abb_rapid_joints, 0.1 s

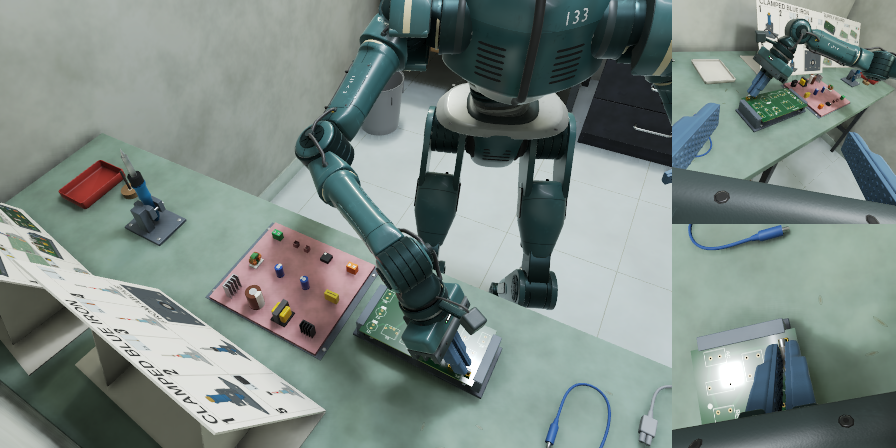R joints 67 23 -63 67 -100 72 -34, 607 -74 849, 18 45 -87, 94 -35 1, 5. L joints 19 28 20 118 -82 91 -29, 424 218 1039, 37 -90 -24, -91 -40 10, 110. Torso joints 336. Base. Camera 970 -136 1562, -64 -19 -74, -20 98 -8
T_ROB_R: MoveAbsJ [67.1,23.3,-63.5,67.1,-100.5,71.8,-34.0], vmax, fine, tool0;
T_ROB_R: g_MoveTo 5.0;
T_ROB_L: MoveAbsJ [18.5,27.9,20.3,118.5,-81.9,90.7,-29.5], vmax, fine, tool0;
T_ROB_L: g_MoveTo 110.0;
Set_torso [335.7];
Set_base [0.0,0.0,0.0];

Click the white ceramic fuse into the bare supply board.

T_ROB_R: MoveAbsJ [66.7,23.3,-63.6,66.9,-100.6,71.4,-34.2], vmax, fine, tool0;
T_ROB_R: g_MoveTo 0.4;
Set_base [-0.1,0.0,0.0];
